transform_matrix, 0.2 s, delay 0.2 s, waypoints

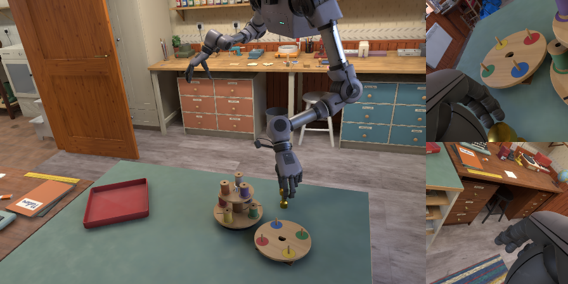R 350 -360 276, 0 0 -100, 100 0 0, 96, tips 15 -12 123, 26 105 124, 5 106 125, -16 106 122, -40 102 103. L 285 463 69, 0 0 -100, -14 -99 0, 43, tips 14 -18 124, 23 -76 126, 5 -76 125, -11 -40 65, -27 -39 58. Base. Camera 747 1323 763, -22 -86 -45, -95 29 -9
right matrix: 0.000 1.000 0.000 0.350 1.000 0.000 0.000 -0.360 0.000 0.000 -1.000 0.276; gripper: 0.096; thumb: 0.015 -0.012 0.123; index: 0.026 0.105 0.124; middle: 0.005 0.106 0.125; ring: -0.016 0.106 0.122; little: -0.040 0.102 0.103
left matrix: 0.990 -0.141 -0.004 0.285 -0.141 -0.990 -0.003 0.463 -0.003 0.004 -1.000 0.069; gripper: 0.043; thumb: 0.014 -0.018 0.124; index: 0.023 -0.076 0.126; middle: 0.005 -0.076 0.125; ring: -0.011 -0.040 0.065; little: -0.027 -0.039 0.058
base: 0.000 0.000 0.000

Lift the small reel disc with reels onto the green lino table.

left matrix: 0.989 -0.149 -0.003 0.286 -0.149 -0.989 -0.003 0.463 -0.002 0.004 -1.000 0.087; thumb: 0.015 -0.017 0.124; ring: -0.011 -0.040 0.066; little: -0.027 -0.038 0.059
